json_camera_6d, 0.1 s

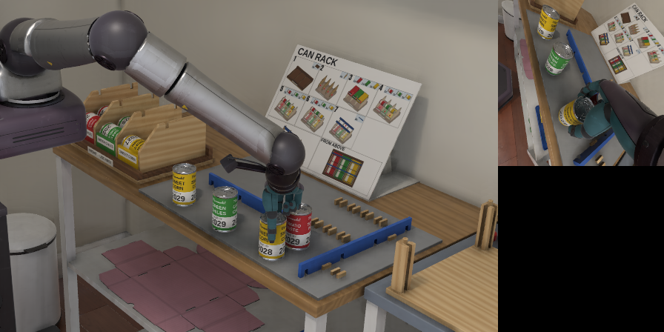R 48 122 1671, -4 92 40, 7 -39 92, 62, tips 15 8 125, 24 85 126, 6 84 126, -10 40 66, -21 39 59. Base. Camera 1662, 4 -92 -39
{"arm": {"position": [0.048, 0.122, 1.671], "rotation": [-0.996, -0.066, 0.052, 0.074, -0.392, 0.917], "gripper": 0.062, "thumb": [0.015, 0.008, 0.125], "index": [0.024, 0.085, 0.126], "middle": [0.006, 0.084, 0.126], "ring": [-0.010, 0.040, 0.066], "little": [-0.021, 0.039, 0.059]}, "base": [0.000, 0.000, 0.000]}

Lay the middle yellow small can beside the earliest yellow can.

{"arm": {"position": [0.048, 0.122, 1.671], "rotation": [-0.996, -0.066, 0.052, 0.074, -0.392, 0.917], "gripper": 0.034, "thumb": [0.015, 0.018, 0.125], "index": [0.024, 0.073, 0.126], "middle": [0.006, 0.071, 0.126], "ring": [-0.010, 0.040, 0.066], "little": [-0.021, 0.039, 0.059]}, "base": [0.000, 0.000, 0.000]}
